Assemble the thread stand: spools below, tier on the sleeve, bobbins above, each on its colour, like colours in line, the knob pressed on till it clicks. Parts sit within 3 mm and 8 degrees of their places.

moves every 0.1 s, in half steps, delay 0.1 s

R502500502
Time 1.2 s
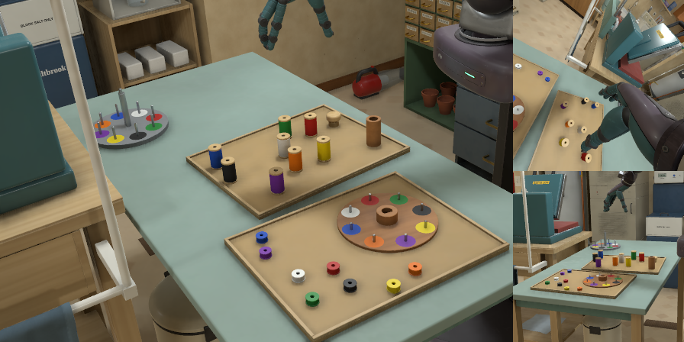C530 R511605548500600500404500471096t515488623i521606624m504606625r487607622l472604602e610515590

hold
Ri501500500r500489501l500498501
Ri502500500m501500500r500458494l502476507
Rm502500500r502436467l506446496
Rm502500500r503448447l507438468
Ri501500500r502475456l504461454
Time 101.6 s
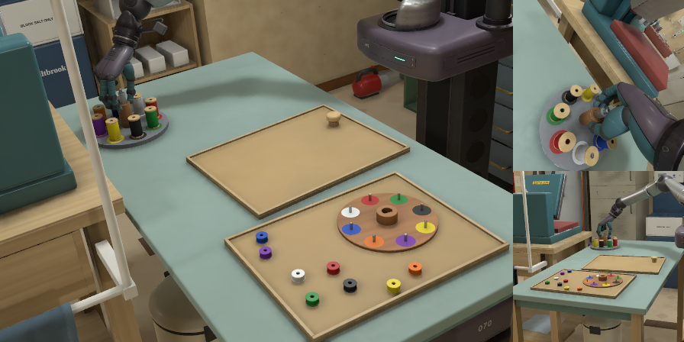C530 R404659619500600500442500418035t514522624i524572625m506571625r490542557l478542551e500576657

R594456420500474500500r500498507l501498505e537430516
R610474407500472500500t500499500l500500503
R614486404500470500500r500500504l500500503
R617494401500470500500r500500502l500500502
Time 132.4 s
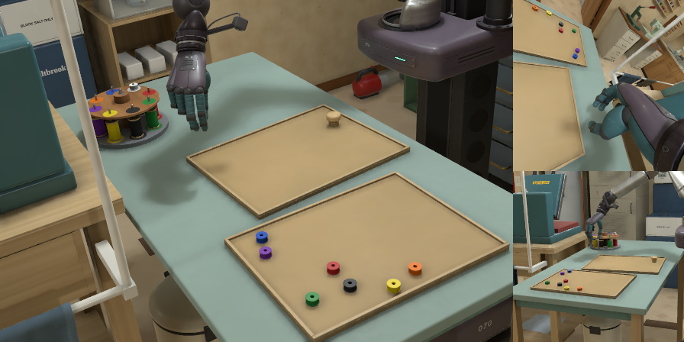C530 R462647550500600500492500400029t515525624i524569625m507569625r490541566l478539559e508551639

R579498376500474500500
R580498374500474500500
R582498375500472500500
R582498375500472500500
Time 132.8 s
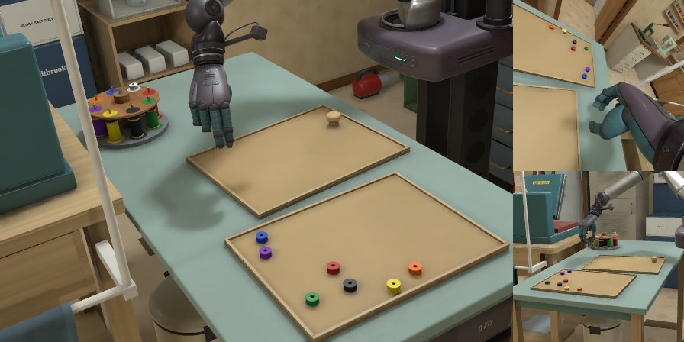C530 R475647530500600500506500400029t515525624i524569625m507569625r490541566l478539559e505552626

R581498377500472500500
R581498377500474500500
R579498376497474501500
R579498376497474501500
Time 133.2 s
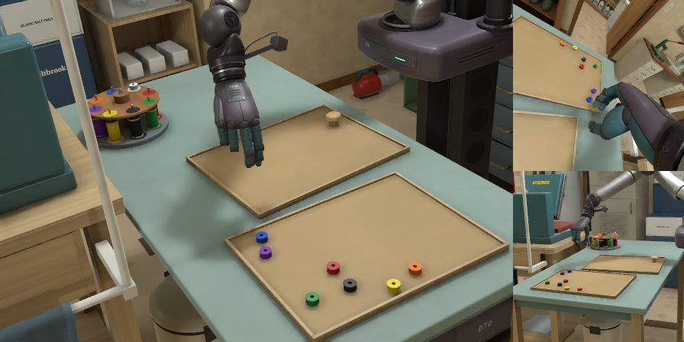C530 R487646510500600501522500402029t515525624i524569625m507569625r490541566l478539559e505555610

R579500376498474499500
R579498376500474500500
R580498379500474500500
R580498379500474500500
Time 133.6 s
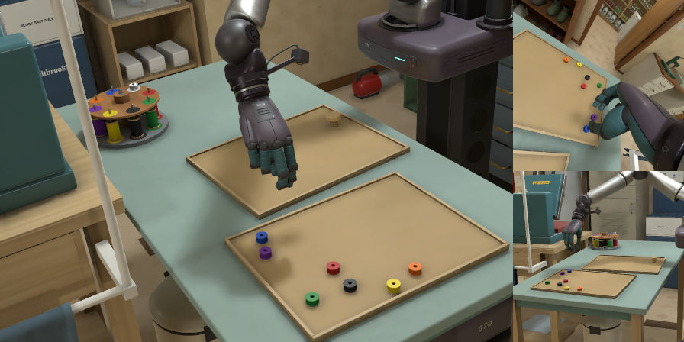C530 R498647492500600500534500406029t515525624i524569625m507569625r490541566l478539559e506559598

R580500379498474499500
R579510378498474499500
R577524382497474501500
R571548392499476502500
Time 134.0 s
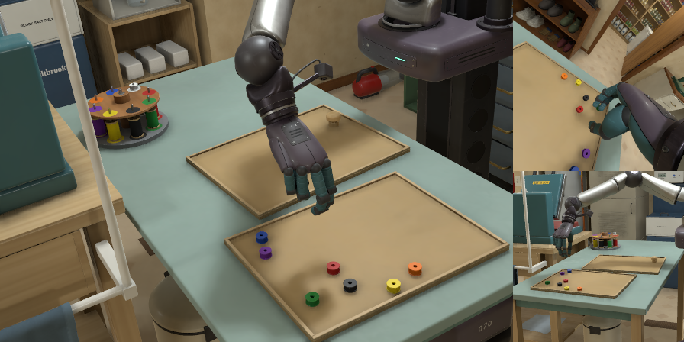C530 R511647472501600500547500412029t515525624i524569625m507569625r490541566l478539559e511568579

R561572408499480502500
R545590433
R531594458
R516582480
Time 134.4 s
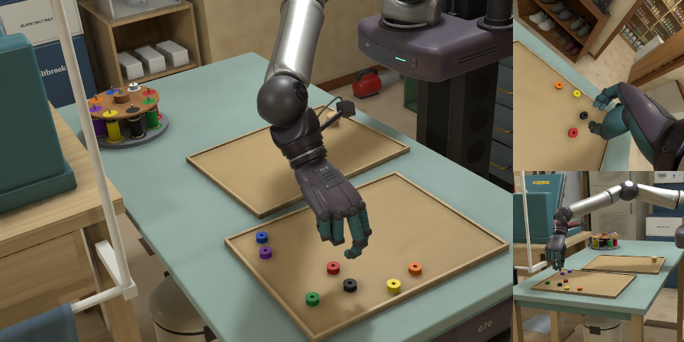C530 R520659457500600501556501417029t515525624i524569625m507569625r490541566l478539559e519583563

R507562492
R503538499
hold
R501504503
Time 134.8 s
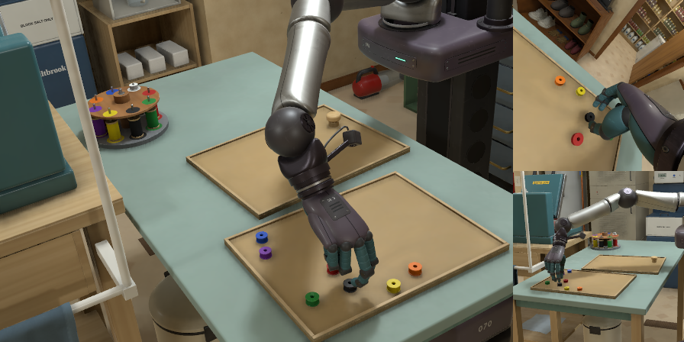C530 R522669455500600500557500418029t515525624i524569625m507569625r490541566l478539559e521591559

hold
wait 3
R500496506
hold
hold
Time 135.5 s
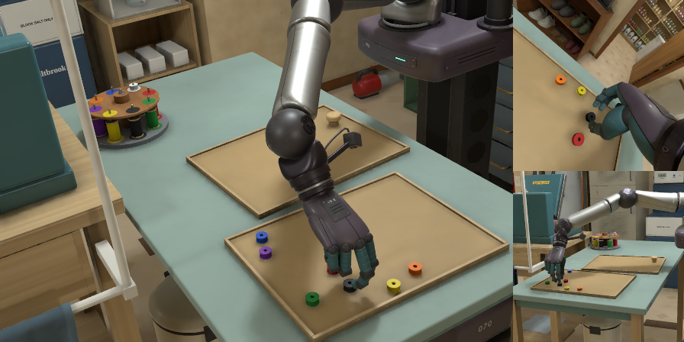C530 R521669455500600500556500417029t515525624i524569625m507569625r490541566l478539559e521591559

R499498504
hold
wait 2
R501508503
R501518503
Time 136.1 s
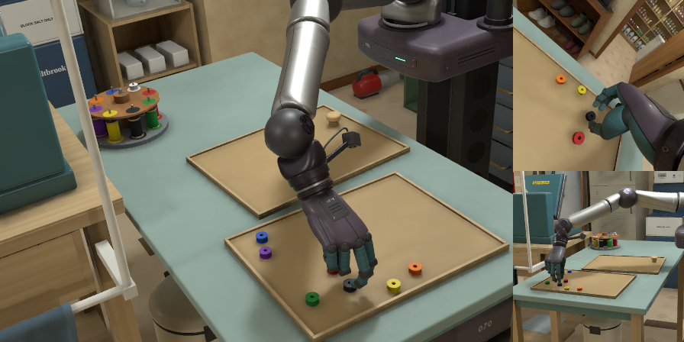C530 R521670455500600500556500417029t515525624i524569625m507569625r490541566l478539559e520591559

R501526503
R499524502t500505500i500495500m500495500
R501518503
R501512503i500495500m500495500
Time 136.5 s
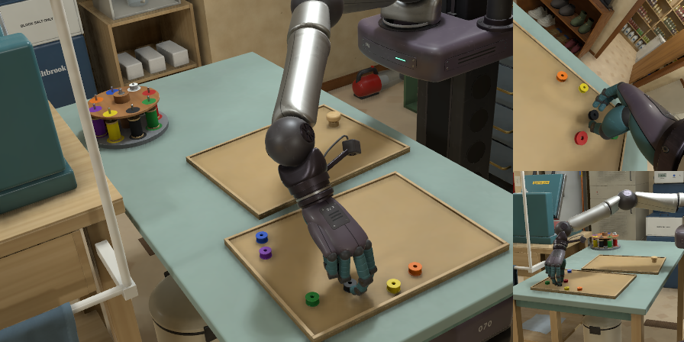C530 R521674455500600500556500417023t515528624i524566626m507566625r490541566l478539559e521594558

Rt500504500i500495500m500495500
Rt500504500m500496500
Rt500503499i499498499m500499499
Rt500508498i499497499m500498499r500500498l501500499
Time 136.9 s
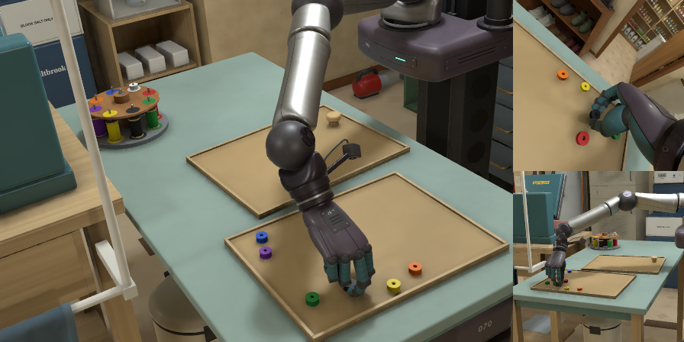C530 R521675455500600500556500417017t516530625i524562626m507562625r490541566l478539559e521595558

Rt501512496i499495498m499496498r500500497l501500497
Rm499495498
Rt501511497i499493498m500494498r500500497
Rr500500497l501500498
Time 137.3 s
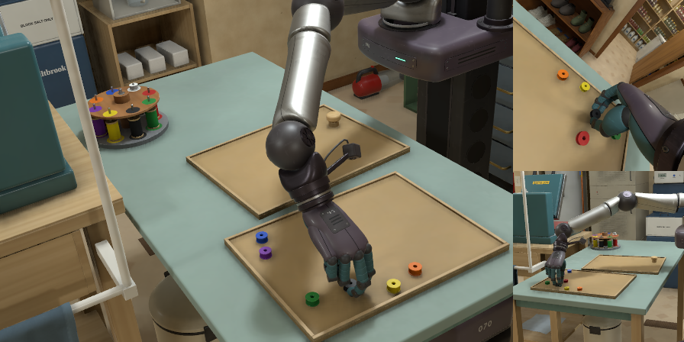C530 R521675455500600500556500417014t516533624i524562625m506562625r490541563l479540557e521595558

R500484504m500494498l501501498
R500460504500504500500r500500497l500501498
R496426509500508500500e487454518
R492394516500514500500r500501497l500500498e483424532
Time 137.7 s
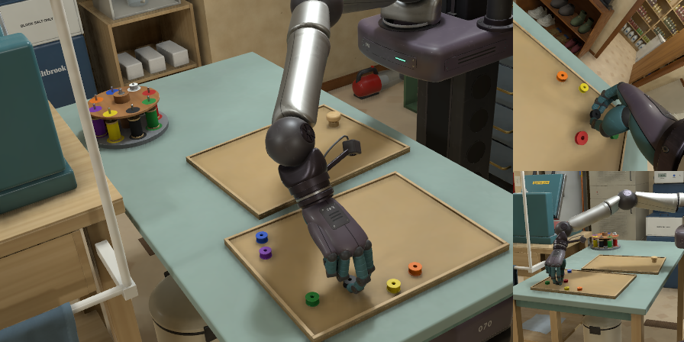C530 R521672455500600500556500417014t515532624i524561625m506562625r490541560l479540554e520593558

R479378533498520499500
R465378553498522499500t500511497r500501498l500501498
R447398576500524500500
R434424595500524500500r499501499l500501499
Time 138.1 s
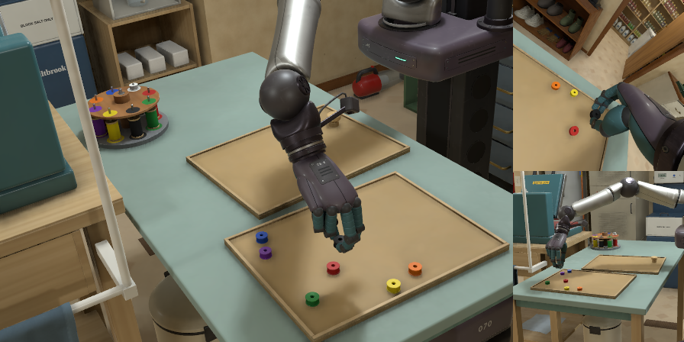C530 R517654460500600499547500412014t515532624i524561625m506562625r490541557l479541552e517579566

R425450608501524498500
R419474617501524498500
R416488620501524498500
R416496620500524500500
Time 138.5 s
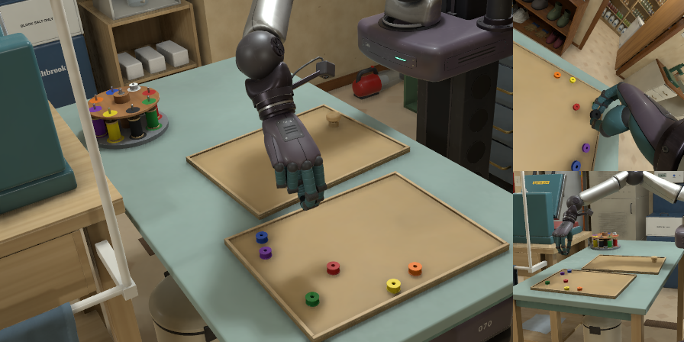C530 R503646479500600500533500406014t515532624i524561625m506562625r490542557l478542552e509563586

R416498620500524500500
R416498620502524501500
R415498622502524501500
R416498620500524500500
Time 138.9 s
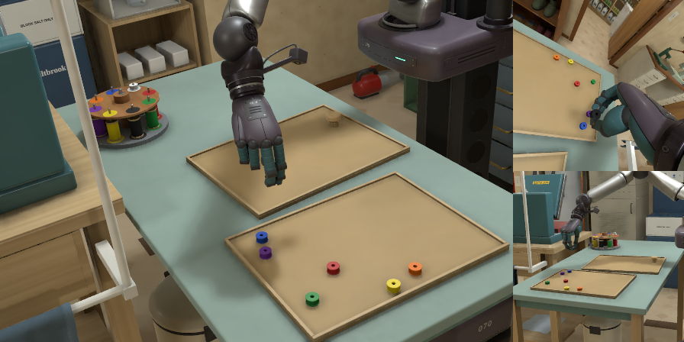C530 R491645496500600500521500402014t515532624i524561625m506562625r490542557l478542552e507558598

R415500622500524500500
R416500620500524500500
R416498620500524500500
R416498620500524500500
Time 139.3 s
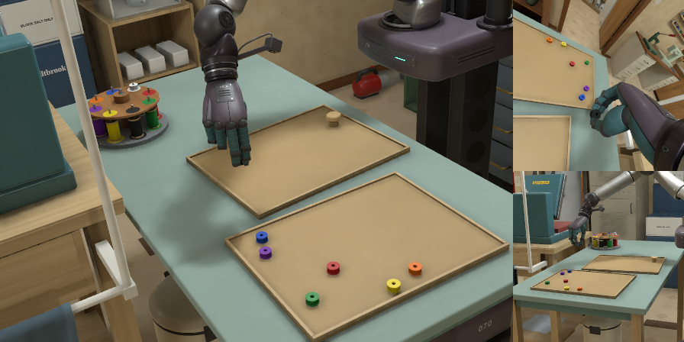C530 R478646515500600500508500400014t515532624i524561625m506562625r490542557l478542552e505554613

R416498620500524500500
R416498620502524501500
R416498620502524501500
R416498620500524500500
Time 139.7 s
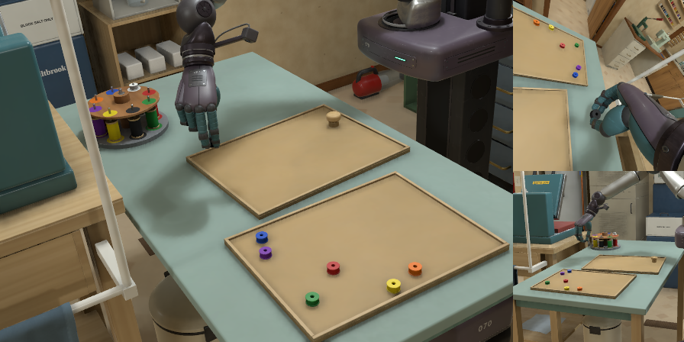C530 R464645534500600500494500400014t515532624i524561625m506562625r490542557l478542552e505553626

R416500620500524500500
R416500620500524500500
R416500620500524500500
R416498620500526500500
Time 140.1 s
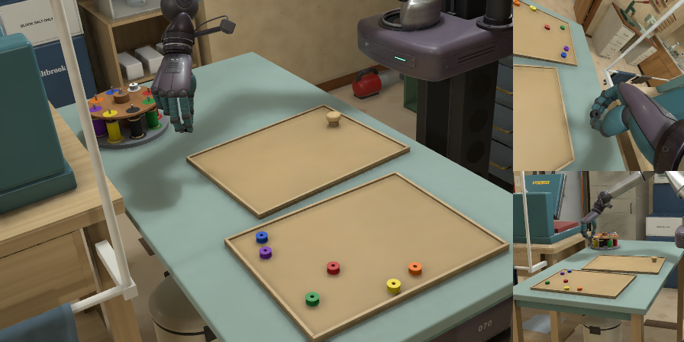C530 R450646553500600500481500402014t515532624i524561625m506562625r490542557l478542552e506553637

R416498620502524501500e501520554
R417500618502524501500e499524549
R417500618500524500500e497526546
R416500620500524500500e496526539
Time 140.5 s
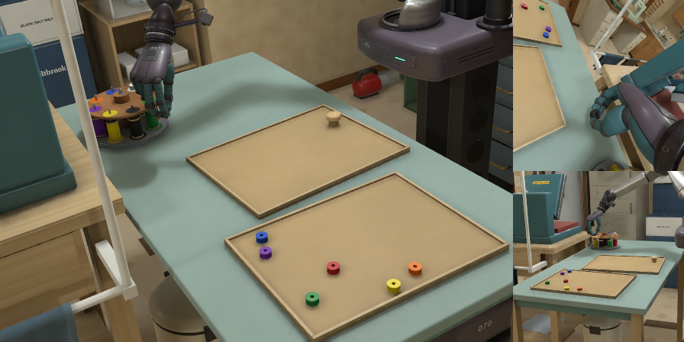C530 R436646572500600500468500405014t515532624i524561625m506562625r490542557l478542552e506556646

R416500620500524500500e494528534
R417504618500524500500e491534529
R422508609502522501500e488538525
R431514598502518501500e486542520
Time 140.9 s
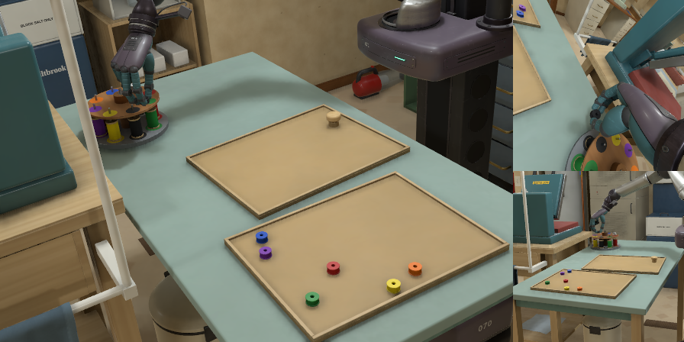C530 R421646594500600500454500411014t515532624i524561625m506562625r490542557l478542552e505562653

R447520578502512501500e484542515
R462526554e486538510
R479526533500504500500e489530507
Re493518502
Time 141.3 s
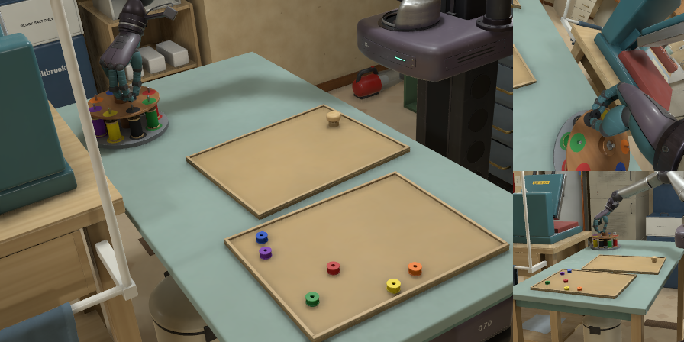C530 R413650604500600500449500414014t515532624i524561625m506562625r490542557l478542552e503568655

hold
hold
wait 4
R503500497
hold
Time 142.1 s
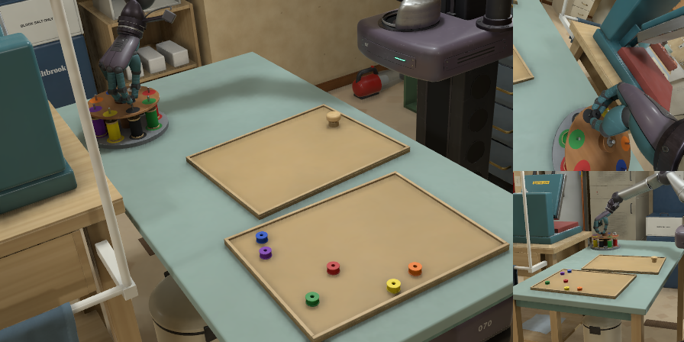C530 R412651605500600500449500414014t515532624i524561625m506562625r490542557l478542552e502569655

hold
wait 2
R503498499
R503500497
R503502497
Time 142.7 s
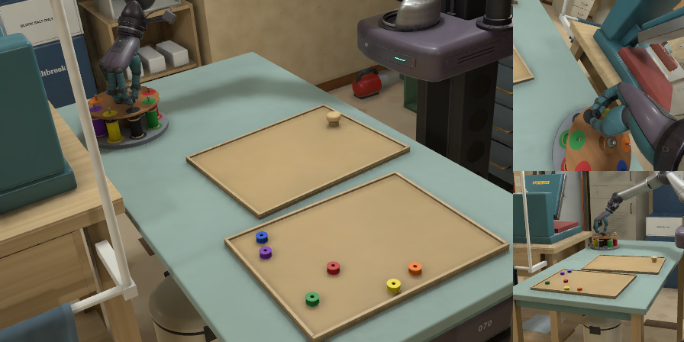C530 R413652604500600500449500414014t515532624i524561625m506562625r490542557l478542552e502569655

R503504499
R503506499
R502510501
R503512499
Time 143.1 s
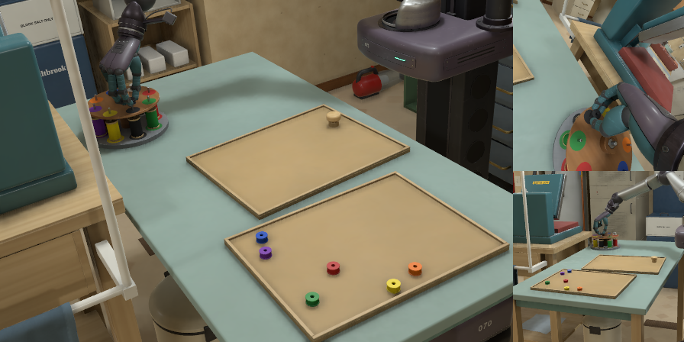C530 R413652604500600500449500414014t515532624i524561625m506562625r490542557l478542552e502569655

R503514499
R503512499
R503512499
R502512501
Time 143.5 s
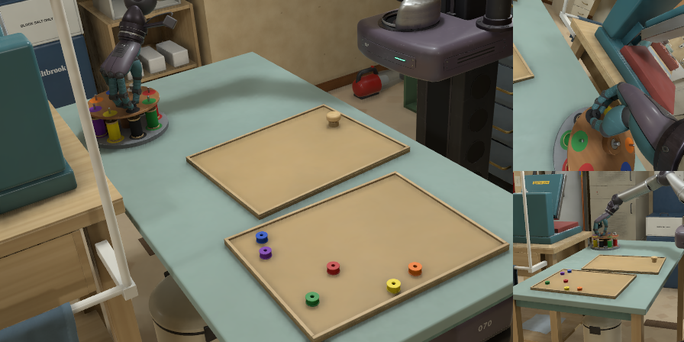C530 R413655604500600500449500414014t515532624i524561625m506562625r490542557l478542552e502570655

hold
R502504501
hold
R503500499
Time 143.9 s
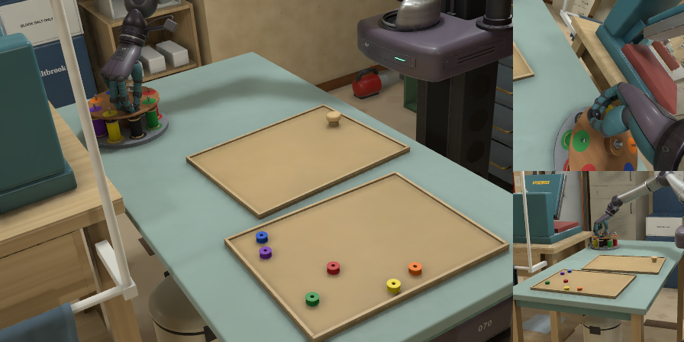C530 R413656604500600500449500414014t515532624i524561625m506562625r490542557l478542552e501571655

hold
hold
R503498499t501507498i499497499m500497499
R503496499t500501500i500499500m500499500
Rt500498500i500502500m500502500
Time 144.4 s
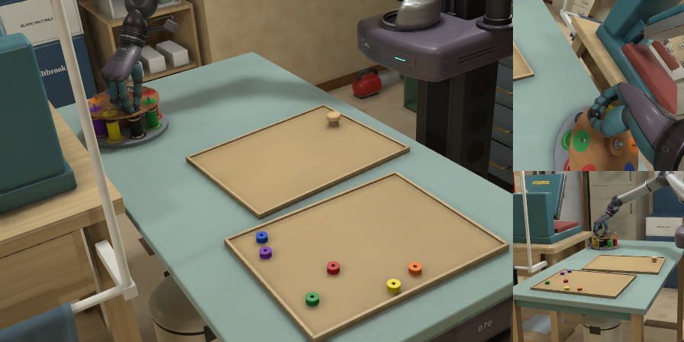C530 R413657604500600500449500414015t515532624i524561625m506562625r490542557l478542552e501571655

R503492499t500496500i500504500m500504500
R506472496499498502500t500494500i500506500m500506500r500500502l500499501
R512450485499494502500i500506500m500506500l500500503
R536442456500486500500m500503500r500498506l500499504
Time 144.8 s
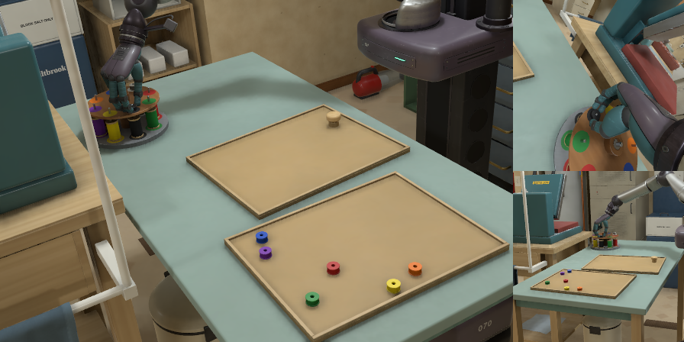C530 R413656604500600500449500414023t515528624i524565625m506565625r490542557l478541552e501571655

R562450421500480500500r500499504
R582468392500476500500l500499502
R590482380500474500500r500500502l500500502
R593492379500472500500r500500502
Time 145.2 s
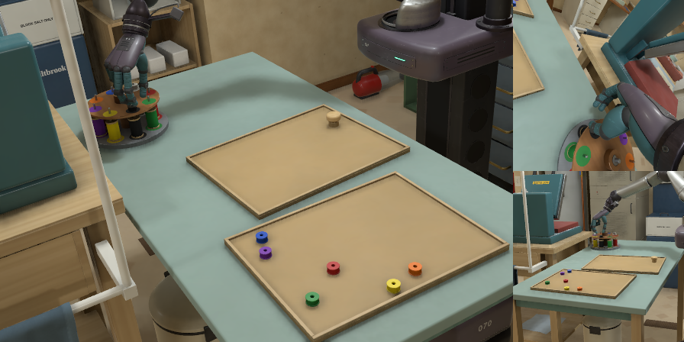C530 R422647592500600500458500409029t515525624i524569625m506569625r490541562l478540556e505562652

R596496378500472500500r500500502l501500502
R595496380500472500500r500500502
R596498378500472500500r500500502
R593498379500472500500l500499501
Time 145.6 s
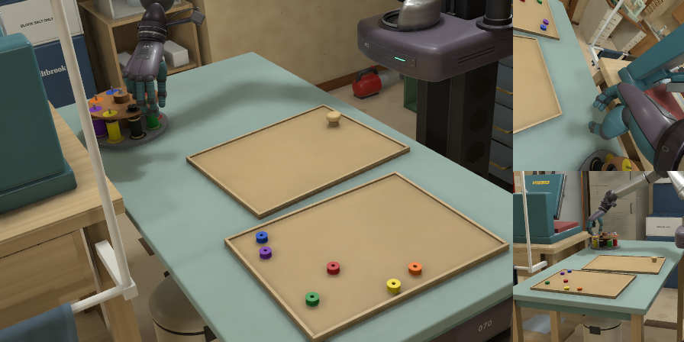C530 R435647574500600500471500404029t515525624i524569625m506569625r490541564l478540558e505558648

R594498377498472499500
R594498377498472499500
R594498377500472500500l501500501
R595498380500472500500l501500501
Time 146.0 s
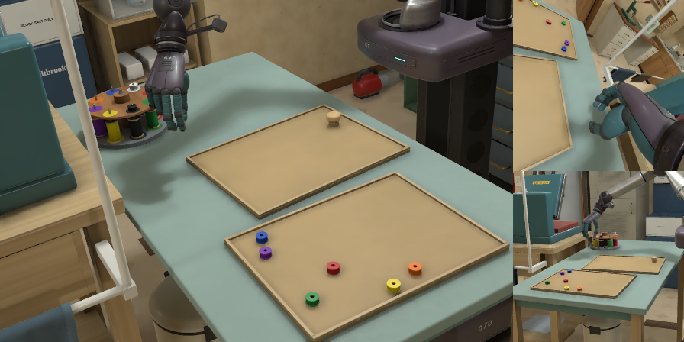C530 R451647552500600500488500401029t515525624i524569625m506569625r490541566l478539559e504555637

R595498380500472500500
R595498380500472500500
R593498379500472500500
R593498379500472500500
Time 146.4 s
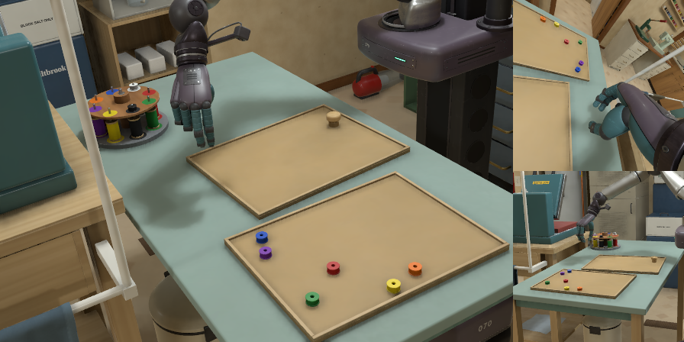C530 R466647533500600500504500400029t515525624i524569625m506569625r490541566l479539560e504555625

R592498381498472499500
R592498381498472499500
R592498381498472499500
R593498379500472500500
